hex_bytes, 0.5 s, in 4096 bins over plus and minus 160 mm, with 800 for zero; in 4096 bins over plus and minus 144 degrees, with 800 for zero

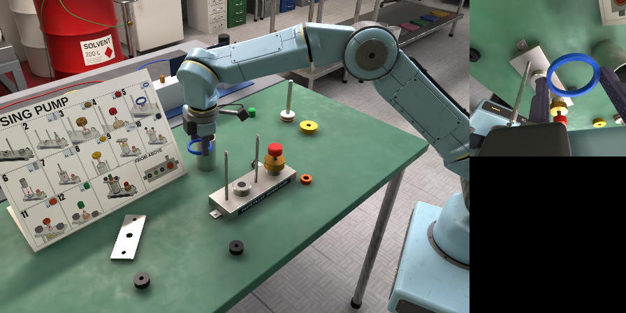R -69 535 752, -1 100 0, -45 0 89, 57. Base. Camera 693, 0 59 80, 100 0 0

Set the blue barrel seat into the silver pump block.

43D5156A57FF7FE726539800800800
